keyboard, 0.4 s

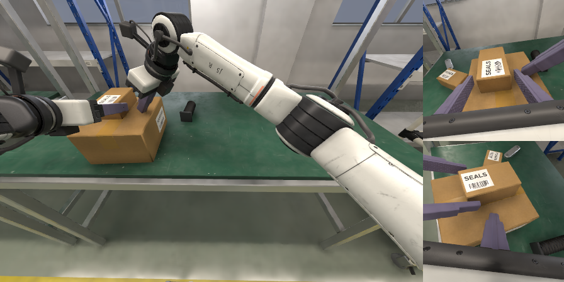R -224 222 412, -58 76 29, 44 -1 90, 0. L -311 202 376, -4 41 91, 100 1 4, 94. Camera 358, 0 66 75, 100 0 0

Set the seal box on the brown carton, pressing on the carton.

L> a4 r31 s1 q1 z24
